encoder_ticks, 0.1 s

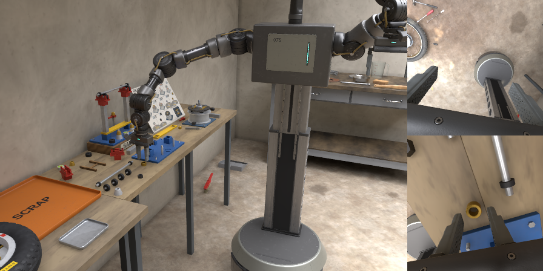R joints 55 66 -98 61 -48 5 99, 392 -648 42, 0 0 -100, -18 -98 0, 37. L joints -27 140 38 112 -72 40 146, 448 373 540, 0 0 -100, 0 -100 0, 110. Torso joints 902. Base. Camera 1857 215 785, -88 -32 -35, -35 94 0
2674,2795,938,2747,1499,2108,3173,37,1746,3637,2484,3319,1234,2498,3714,110,902,0,0,2048

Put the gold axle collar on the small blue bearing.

2664,2783,938,2731,1509,2112,3172,37,1745,3637,2484,3318,1234,2498,3714,110,902,0,0,2048
